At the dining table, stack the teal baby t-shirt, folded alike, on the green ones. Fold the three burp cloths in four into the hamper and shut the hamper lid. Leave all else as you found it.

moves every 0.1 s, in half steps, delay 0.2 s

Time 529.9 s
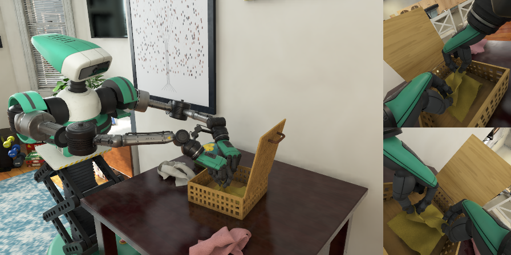C518 R524634490519598495594480473000t518542622i523558625m506557624r490543556l478542551e408585485 L531636511490596474447516583000t516460624i524446626m506447624r490457556l478458551e486600619

R493510503502500502500 L491512504
L495508503
hold
hold
hold
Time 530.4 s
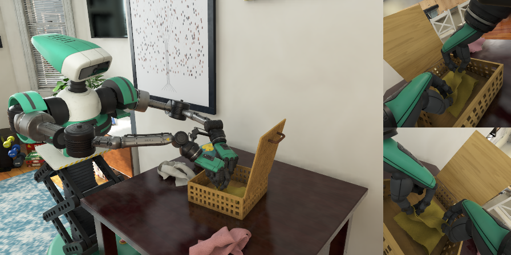C518 R522637491517599496595483473000t518542622i523558625m506557624r490543556l478542551e407586484 L529639513490596474447517583000t516460624i525446626m506447624r490457556l478458551e485601622

R500502500500500502500 L500504500500502500500
R500504500 L500506500502504502500
R500508502501498504500 L500508500506504503500
R500510502501496506500 L500510500508506503500i497511496
R502510502501496506500 L502512500507508505500
R502510500501498504500 L502510500507508505500
R500508500501498504500 L502508500505506505500
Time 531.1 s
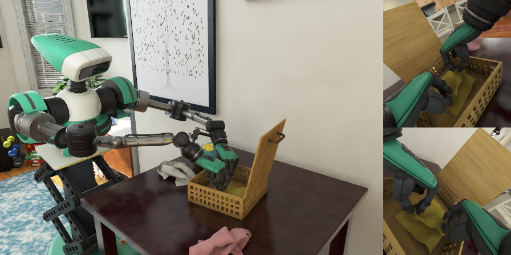C518 R522638491513599497596486474000t518542622i523558625m506557624r490543556l478542551e408586485 L529641513487597478450513585000t516460624i525446626m506447624r490457556l478458551e485601620

R500506500 L500508500504504503500
hold
hold
L500502500
hold
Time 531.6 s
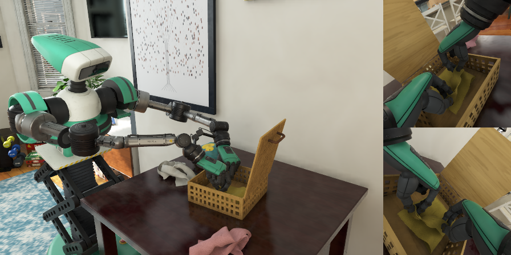C518 R522640491510599498596489476000t518542622i523558625m506557624r490543556l478542551e409587488 L529642513483597482453508588000t516460624i525446626m506447624r490457556l478458551e486602616

hold
R498502500t498503499i500498499m500500499r500500502l500499501 Lt500492497i498504498m500500499r500501502l500501501
R496502501t497489501i500508500m500509500r500498506l500499503 Lt499505500i499493500m500490501r500502506l501502505
R496502501t497479502i500514500m500515501l501498507 L498502502t499514501i500487500m500484502l501503506
R496502501t498479502i500514501m500514501r500499507 Lt499516501i500485499m500485501l501502506
Rt499487502 L500500502i500490500m500492501r500500502
R496502501t500495500r500500502l500500502 L500500502t500504500m500498500r500500502
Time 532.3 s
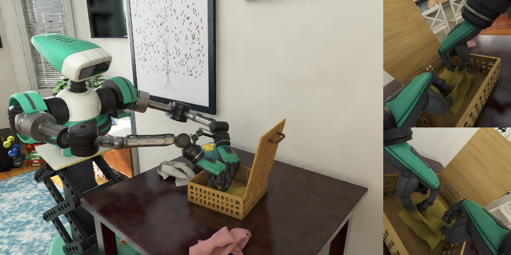C518 R522640491511599497596489476018t516533623i523565625m506565625r490541561l478540555e409587487 L529642513483597482453508588011t515465624i524440626m506438625r490459561l478460555e486602616

R496502501t500499500r500500502 Lr500500502l500500502
R496502501l500500501 L498500502r500500502
R496502501 Lr500500502
R496500501 Lr500500502
R496500501e499488496
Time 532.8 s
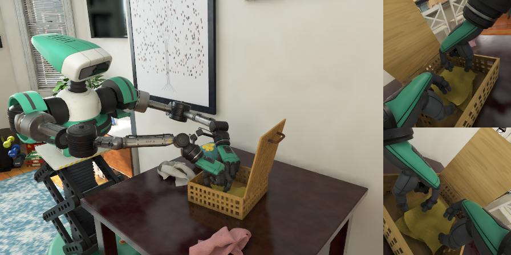C518 R521640492511599497596489476038t515520624i524573626m506574625r490540566l479539559e408587485 L529642513483597482453508588030t515476624i524430626m506431625r490459564l478461559e486601617

R496502501
R495502503 L500500502
R495504503
R498502500
hold
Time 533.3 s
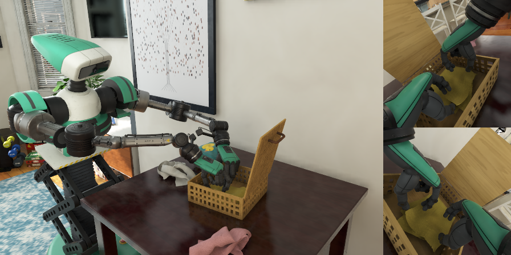C518 R520639492511599497596489476039t515520624i524573626m506574625r490540566l479539559e407586484 L529642513483597482453508588030t515476624i524430626m506431625r490459566l478461560e486601617

hold
R500488500 L502490500
R500474500 L504476499
R500462498 L508462499
R500454500 L510454502
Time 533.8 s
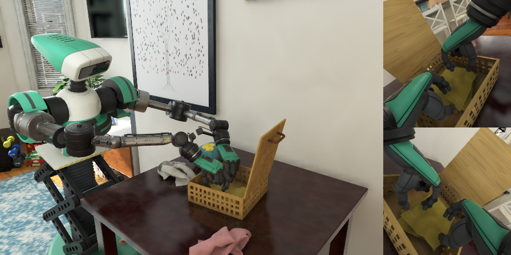C518 R519638492510599498596489476039t515520624i524573626m506574625r490540566l479539559e407586484 L529640513482597482453508588030t515476624i524430626m506431625r490459566l478461560e486601617

R498448502500498502500 L511448508e510474500
R493446505500494502500 L512444512
R482442511499492504500 L515442519
R469442517501490504500e483464472 L516440525
R460454521501490504500 L515446527
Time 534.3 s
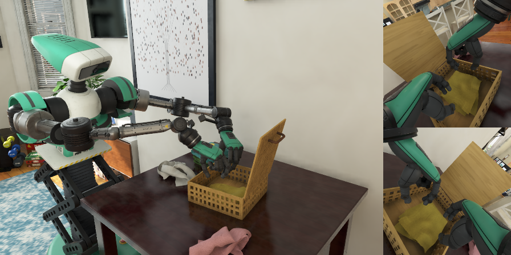C518 R518624492509600497597490478039t515520624i524573626m506574625r490540566l479539559e407580482 L532626515483597482453508588030t515476624i524430626m506431625r490459566l478461560e487596617

R457470525501490504500 L514450525500500502500
R456488529501486506500 L512456524499504506500
R454498530501482506500 L510458522496508511500
R451504536501480506500 L509464520494508513500
R448504539501480506500e478494476 L507468519491508515500
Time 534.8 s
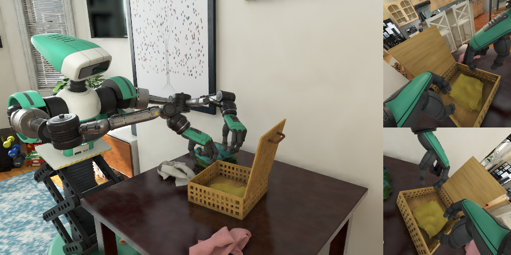C518 R509615498506600499599494488039t515520624i524573626m506574625r490540566l479539559e401575474 L536613522480596482454508589030t515476624i524430626m506431625r490459566l478461560e488591619

R446506541501480508500 L504468521491508515500
R448506541501480508500 L503472519494508513500
R454510541501482506500 L503474517496506511500
R460516540502484502500 L501476516496504509500
R464528540502486502500 L499476516497502508500
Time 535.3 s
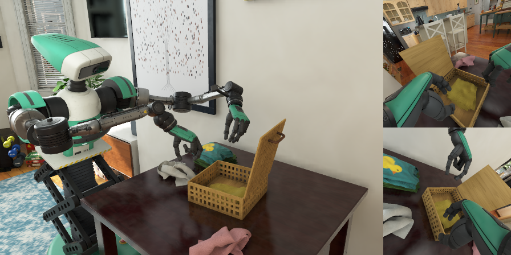C518 R494615509501600499600499507039t515520624i524573626m506574625r490540566l479539559e395575467 L537603527467591477460508591030t515476624i524430626m506431625r490459566l478461560e489589617

R468536541500488502500e495508495 L498478514497502508500
R475540538500490500500e496508497 L498482512497502508500
R480540533500490500500e500512500 L498486512497500506500
R485536528500492500500e502512500 L496488509499500504500
R490530523500494500500 L497494506499500504500
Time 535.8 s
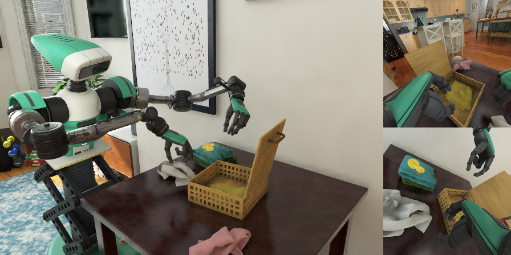C518 R484623520500600500598500520039t515520624i524573626m506574625r490540566l479539559e392579465 L536596531458587474462509592030t515476624i524430626m506431625r490459566l478461560e489588616

R494516513
L500500500
R500502500
hold
hold
R504508501t500503500i500497500m500498500
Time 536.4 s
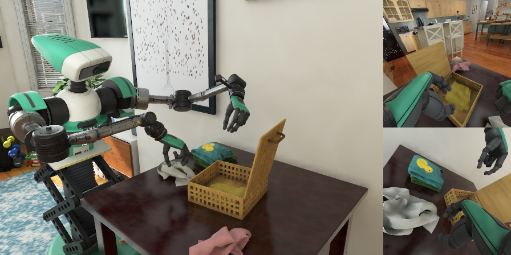C518 R483628524500600500597500524039t515520624i524573626m506574625r490540566l479539559e392581465 L536594532457586474461508592030t515476624i524430626m506431625r490459566l478461560e490588617

R508516503500502500500t500505500i500495500m500495500 L498502502
R513524506500504500500
R517532509500506500500m500499500r500500499
R515536509500506500500t501508498i500495499m500497499r500500498l500500499
R511536506500506498500t500502500i500498500m500499500r499500500l501500500
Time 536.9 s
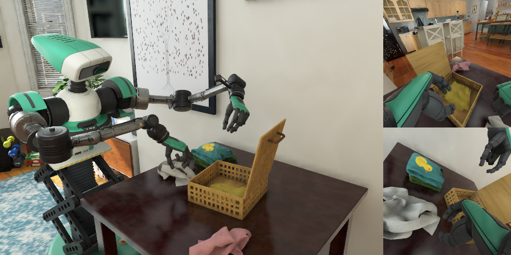C518 R485631525500600500598501522030t515524624i524569626m506569625r490540566l479539559e394583466 L536594532457586474461508592030t515476624i524430626m506431625r490459566l478461560e489588617

R508536503500506498500t500499500i500501500r500500501l500500501
R504538501l500500501
R500538500500502500500
R500538500e500508502
R500530500e500504502
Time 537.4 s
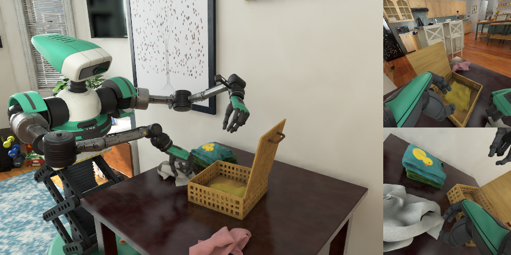C518 R487641526500600500598500517027t515526624i524568625m506568625r490541566l479539560e396588469 L536594532457586474461508592030t515476624i524430626m506431625r490459566l478461560e489588617

R498522500e498504502
Re498500500
R500504500
hold
R500502500
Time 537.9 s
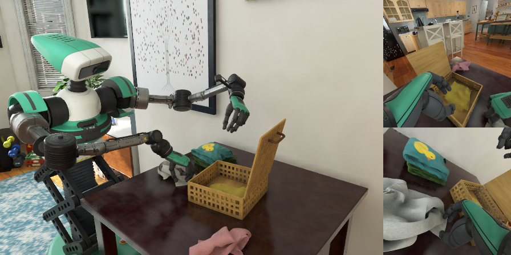C518 R487647526500600500599500517028t515525624i524568625m506568625r490541566l479539560e396590470 L536594532457586474461508592030t515476624i524430626m506431625r490459566l478461560e489587617

hold
R500506500
R500512500
R500514500 L500502500
R500514500
R500514500
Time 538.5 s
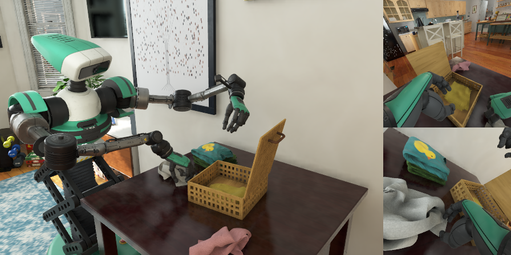C518 R487648526500600500599500517028t515525624i524568625m506568625r490541566l479539560e396591470 L536594532457586474461508592030t515476624i524430626m506431625r490459566l478461560e489587617

R498514500
R498502500
R498500500
Ri501500500
hold
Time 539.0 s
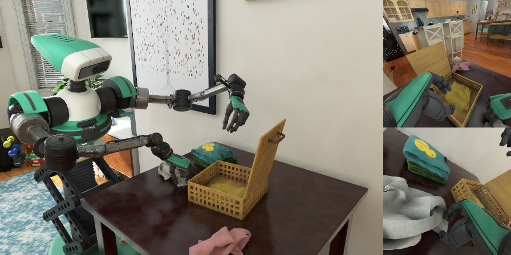C518 R487649526500600500599500517028t515525624i523568625m506568625r490541566l479539560e396591470 L536594532457586474461508592030t515476624i524430626m506431625r490459566l478461560e489587617

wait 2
R500504500
R500506500
R498508500
R498510500i499500501
hold
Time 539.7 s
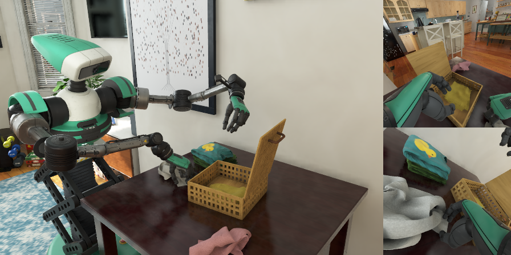C518 R487649526500600500599500517028t515525624i524568625m506568625r490541566l479539560e396591470 L536594532457586474461508592030t515476624i524430626m506431625r490459566l478461560e489587617

hold
Rt500501500i500499500
R496512499t501507499i500496499m500497499r500500498l500500499
R494512499t500503500i500497500m500496500r499500500
R494510497t500503500i500497500m500498500r500500499
R492510497t500508498i500494499m500496499r500500498l500500498
Rt501515495i499490497m500493497r500500497l501500497
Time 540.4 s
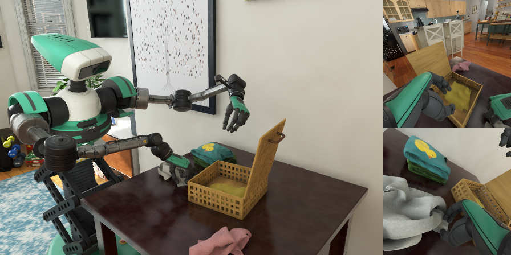C518 R487649527501600500599499517021t515529624i523566625m506565625r490540566l478539559e395592470 L536594532457586474461508592030t515476624i524430626m506431625r490459566l478461560e489587617

R494510499t501514496i499491498r500500497
R494510499i499494499m500496499r500500497l501501498
R492508497i500496499m500498500r500500497l501501498
R492508497t500502500i500497500m500497500r500500497l500500498
Rt499489505i501504503m500503503r500500505l500499504
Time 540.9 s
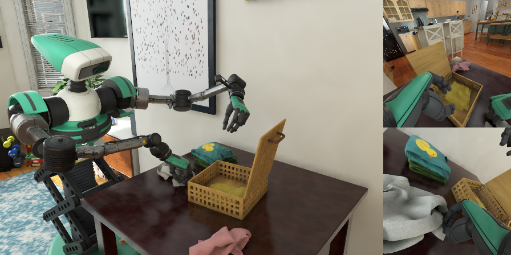C518 R486649526501600500599499517000t516544620i522556623m506558622r490540562l479540556e395592470 L536594532457586474461508592030t515476624i524430626m506431625r490459566l478461560e489587617

R494508499t499493504i501502502m500500503
Rt499496503i501500502m500499502
R494510499t500503501i501498501m500496500
Rt500504501i500497501m500495500
Rt500505500i500496500m500495500
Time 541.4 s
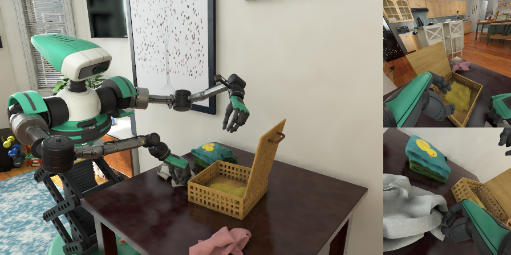C518 R485649526501600500599499517004t515537624i523555625m506557625r490540566l479539559e394592469 L536594532457586474461508592030t515476624i524430626m506431625r490459566l478461560e489587617

Rt500506500i501500500m500495500
Rt500506500i500501500m500495500
Rm500495500
Rt500505498i500497500m500496499
Rt501512496i499493499m500494497r500500498l500500499
